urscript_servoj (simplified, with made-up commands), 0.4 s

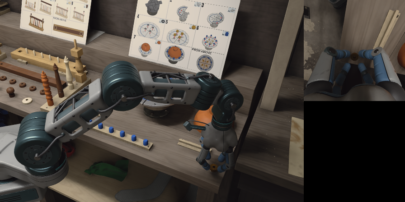R joints 39 -33 49 62 -1 69 -21, 688 -154 40, 0 1 -100, 96 28 0, 40, tips 0 -29 157, 30 0 157, 0 29 157, -30 0 157. Torso joints 574. Base. Camera 307 -744 786, 22 77 -60, 96 -28 0
servoj([0.6771, -0.5730, 0.8586, 1.0755, -0.0172, 1.2114, -0.3748])
rq_move(192)
set_thumb([0.000, -0.029, 0.157])
set_index([0.030, 0.000, 0.157])
set_middle([0.000, 0.029, 0.157])
set_ring([-0.030, 0.000, 0.157])
set_torso([0.574])
set_base([0.000, 0.000, 0.0000])

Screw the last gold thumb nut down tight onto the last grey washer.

servoj([0.6834, -0.5822, 0.8883, 1.1034, -0.0077, 1.1497, -0.3785])
set_thumb([0.000, -0.030, 0.156])
set_base([0.000, 0.000, 0.0005])
